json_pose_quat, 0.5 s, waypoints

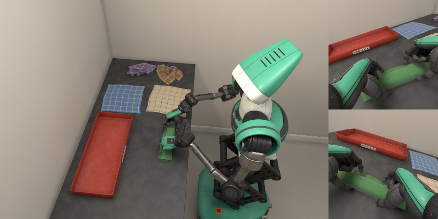R 449 -47 896, 0 41 -91, 100 1 0, 35, tips 15 13 124, 15 81 125, 6 44 75, -10 40 66, -22 39 60. L 450 55 896, 0 -40 -92, -100 0 0, 35, tips 15 -13 124, 15 -81 125, 6 -44 74, -10 -40 66, -21 -39 60. Base. Camera 352 1015 2229, 9 -67 -74, -99 -12 0
{"right": {"position": [0.449, -0.047, 0.896], "rotation": [0.149, -0.688, -0.694, -0.151], "gripper": 0.035, "thumb": [0.015, 0.013, 0.124], "index": [0.015, 0.081, 0.125], "middle": [0.006, 0.044, 0.075], "ring": [-0.010, 0.040, 0.066], "little": [-0.022, 0.039, 0.060]}, "left": {"position": [0.450, 0.055, 0.896], "rotation": [0.147, 0.691, -0.693, 0.144], "gripper": 0.035, "thumb": [0.015, -0.013, 0.124], "index": [0.015, -0.081, 0.125], "middle": [0.006, -0.044, 0.074], "ring": [-0.010, -0.040, 0.066], "little": [-0.021, -0.039, 0.060]}, "base": [0.000, 0.000, 0.000]}

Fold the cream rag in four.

{"right": {"position": [0.440, -0.090, 0.943], "rotation": [0.062, -0.478, -0.871, -0.092], "gripper": 0.038, "thumb": [0.015, 0.010, 0.124], "index": [0.015, 0.083, 0.125], "little": [-0.021, 0.039, 0.060]}, "left": {"position": [0.444, 0.097, 0.945], "rotation": [0.062, 0.479, -0.871, 0.087], "gripper": 0.037, "thumb": [0.016, -0.011, 0.124], "index": [0.015, -0.084, 0.125], "middle": [0.006, -0.044, 0.073], "ring": [-0.010, -0.041, 0.066]}}
